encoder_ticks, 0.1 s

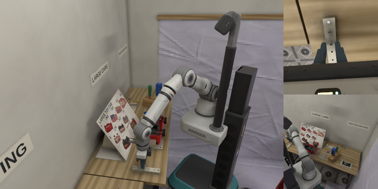R joints -85 52 75 0 53 54, 119 662 50, 0 0 -100, 50 -87 0, 20. Torso joints 482. Camera -390 1251 867, 58 -68 -45, -76 -64 -2
1085,2637,2903,2053,2647,2666,20,482

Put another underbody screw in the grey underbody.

1085,2649,2906,2053,2632,2665,20,482
